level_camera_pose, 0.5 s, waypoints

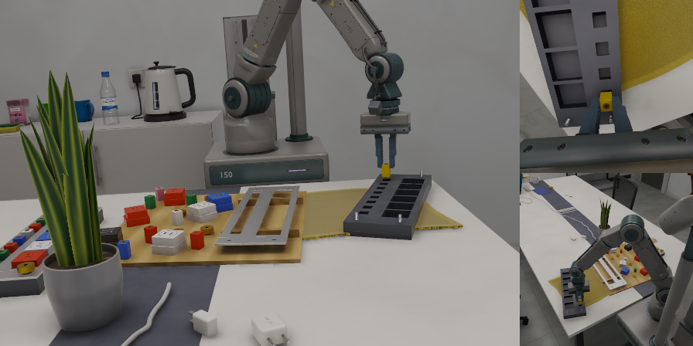R 286 283 1281, 0 100 1, -93 0 38, 17. Base. Camera 355, -2 22 98, 100 7 0
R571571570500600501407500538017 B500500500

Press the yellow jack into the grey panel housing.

R571573570500600501407500538000
